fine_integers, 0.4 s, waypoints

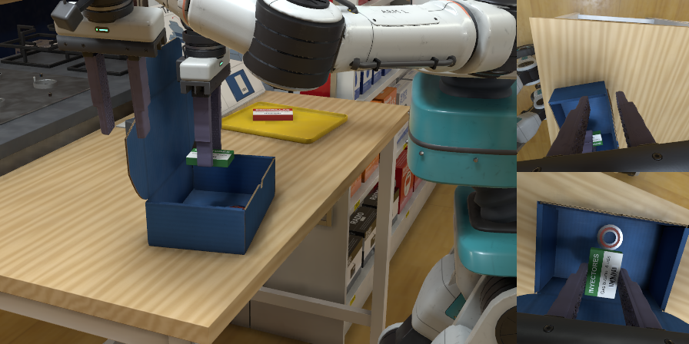R 456 72 116, 0 -1 -100, 0 100 -1, 44. L 516 275 225, 3 -25 -97, 100 -1 4, 40. Base. Camera 136 1190 533, 19 -91 -36, -98 -21 -1
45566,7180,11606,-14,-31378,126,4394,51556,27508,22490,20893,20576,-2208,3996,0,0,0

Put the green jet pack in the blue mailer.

45981,13703,11561,4,-31468,29,2943,51527,27546,22514,20883,20566,-2223,3996,1,-6,-1
